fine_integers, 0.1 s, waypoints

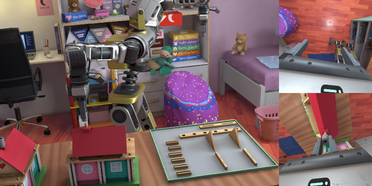R 9 -714 1091, 0 0 -100, 28 -96 0, 22. L 363 420 1151, 0 0 -100, 0 -100 0, 110. Base. Camera 518 -1765 1608, -25 90 -36, 97 24 -6
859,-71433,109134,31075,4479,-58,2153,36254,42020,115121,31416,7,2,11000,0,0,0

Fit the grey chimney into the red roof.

945,-71389,107432,31074,4638,53,0,36276,42019,115117,31416,6,3,11000,-1,-4,1
